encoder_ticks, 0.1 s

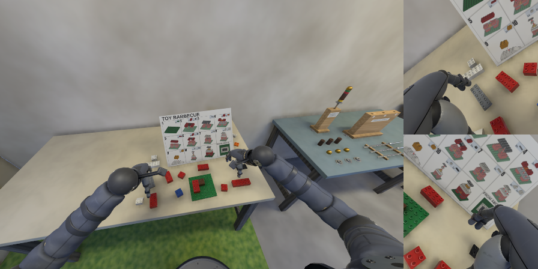R joints 20 45 -29 119 33 -74 29, 499 -219 123, 0 1 -100, 97 23 0, 82, tips 15 -2 124, 24 95 125, 6 95 125, -10 40 66, -22 39 59. L joints 22 35 -37 129 13 -97 55, 461 176 144, 1 0 -100, -99 -14 -1, 96, tips 15 12 123, 23 -106 124, 6 -106 125, -10 -40 66, -21 -39 59. Torso joints 701. Base. Head -8 41. Camera 133 -11 680, 74 -10 -66, -13 -99 0
2272,2556,1712,3396,2429,1206,2380,82,15,-2,124,24,95,125,6,95,125,-10,40,66,-22,39,59,2297,2451,1622,3514,2200,941,2675,96,15,12,123,23,-106,124,6,-106,125,-10,-40,66,-21,-39,59,701,0,0,2048,1960,2520

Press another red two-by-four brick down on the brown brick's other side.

2273,2556,1712,3396,2428,1206,2380,82,15,-2,124,24,95,125,6,95,125,-10,40,66,-21,39,59,2261,2473,1621,3542,2190,950,2683,96,15,12,123,23,-106,124,6,-106,125,-10,-40,66,-21,-39,60,700,0,0,2048,1960,2520
